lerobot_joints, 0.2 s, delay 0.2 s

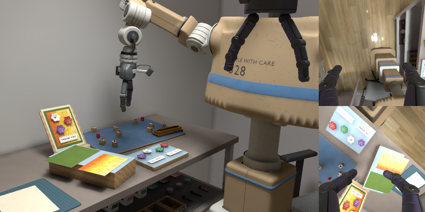R joints 137 50 -132 127 -71 16 119, 325 -356 237, 5 -4 -100, 76 65 1, 55, tips 0 -40 146, 0 32 147. L joints 143 -3 -146 58 -84 72 -144, 441 212 437, 0 0 -100, 0 -100 0, 126, tips 0 75 146, 0 -74 147. Torso joints 548. Base. Camera 975 509 511, -66 -71 -25, -73 68 2
{"right_j1.pos": 136.9, "right_j2.pos": 50.4, "right_j3.pos": -132.4, "right_j4.pos": 126.9, "right_j5.pos": -71.4, "right_j6.pos": 16.1, "right_j7.pos": 118.5, "right_grip.pos": 44, "right_thumb_x.pos": 0.0, "right_thumb_y.pos": -39.8, "right_thumb_z.pos": 146.0, "right_index_x.pos": 0.0, "right_index_y.pos": 32.1, "right_index_z.pos": 146.7, "left_j1.pos": 142.6, "left_j2.pos": -2.9, "left_j3.pos": -146.4, "left_j4.pos": 57.8, "left_j5.pos": -83.6, "left_j6.pos": 72.0, "left_j7.pos": -144.2, "left_grip.pos": 100, "left_thumb_x.pos": 0.0, "left_thumb_y.pos": 74.5, "left_thumb_z.pos": 146.0, "left_index_x.pos": 0.0, "left_index_y.pos": -74.1, "left_index_z.pos": 146.5, "t1.pos": 548.3, "forward.pos": 0.0, "left.pos": 0.0, "turn_left.pos": 0.0}

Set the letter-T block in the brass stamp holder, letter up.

{"right_j1.pos": 134.2, "right_j2.pos": 69.0, "right_j3.pos": -141.3, "right_j4.pos": 124.4, "right_j5.pos": -76.4, "right_j6.pos": 1.4, "right_j7.pos": 119.3, "right_grip.pos": 30, "right_thumb_x.pos": 0.0, "right_thumb_y.pos": -27.9, "right_thumb_z.pos": 144.8, "right_index_x.pos": 0.0, "right_index_y.pos": 21.3, "right_index_z.pos": 144.3, "left_j1.pos": 142.6, "left_j2.pos": -2.9, "left_j3.pos": -146.5, "left_j4.pos": 57.8, "left_j5.pos": -83.5, "left_j6.pos": 71.9, "left_j7.pos": -144.3, "left_grip.pos": 100, "left_thumb_x.pos": 0.0, "left_thumb_y.pos": 74.5, "left_thumb_z.pos": 146.0, "left_index_x.pos": 0.0, "left_index_y.pos": -74.1, "left_index_z.pos": 146.5, "t1.pos": 548.3, "forward.pos": 0.2, "left.pos": -0.1, "turn_left.pos": 0.0}
